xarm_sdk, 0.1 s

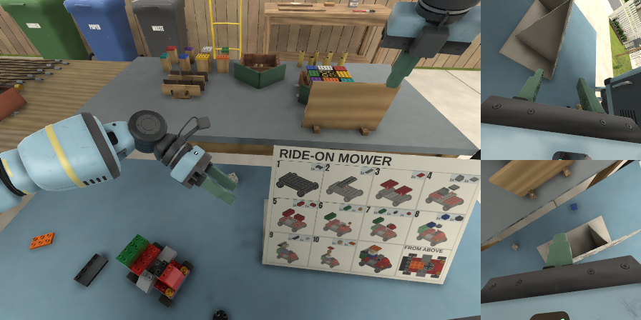R 555 -352 1116, 24 -14 -96, -46 -89 1, 0. L 470 -19 923, -41 -75 -52, -85 12 51, 60. Base. Head -7 46. Camera 200 -9 1297, 69 -8 -72, -12 -99 0
right.set_servo_cartesian([554.6, -351.9, 1115.9, 179.5, -16.1, -27.5])
right.set_gripper_position(0)
left.set_servo_cartesian([470.4, -19.2, 923.4, 135.7, -43.3, -64.0])
left.set_gripper_position(462)
base.move(0.0, 0.0, 0.0)
head.move(-6.9, 45.8)

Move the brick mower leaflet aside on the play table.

right.set_servo_cartesian([562.6, -350.0, 1110.9, 179.9, -17.2, -26.2])
right.set_gripper_position(6)
left.set_servo_cartesian([486.6, -59.7, 931.1, 129.4, -49.4, -59.0])
head.move(-6.8, 45.7)
